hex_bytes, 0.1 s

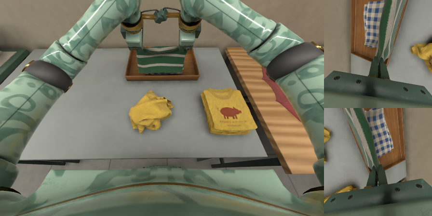R 85 277 459, 1 90 43, 3 -43 90, 4. L -93 279 455, 0 91 42, -3 42 -90, 3. Base. Head 0 60. Camera 1271, 0 87 50, 100 0 0

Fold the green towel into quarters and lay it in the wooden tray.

800800800800800800FD5800800800800800800FBD8107C6801800800
